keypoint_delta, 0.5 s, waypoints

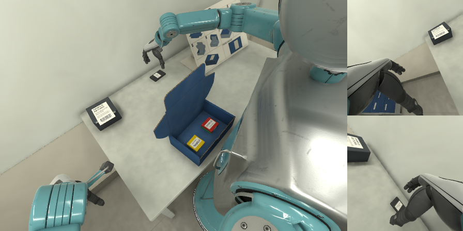R -143 515 675, 0 100 0, -84 0 54, 80, tips 15 -1 124, 21 95 125, 4 95 125. L -295 473 86, -1 100 -1, 92 0 -39, 96, tips 15 12 123, 21 -105 125, 4 -106 126. Base. Camera 675, -8 82 57, 100 10 0

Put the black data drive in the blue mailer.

R485594585490500482511499523t500502500i500499500m501499500 L500500500t500500500i500499500m500501500
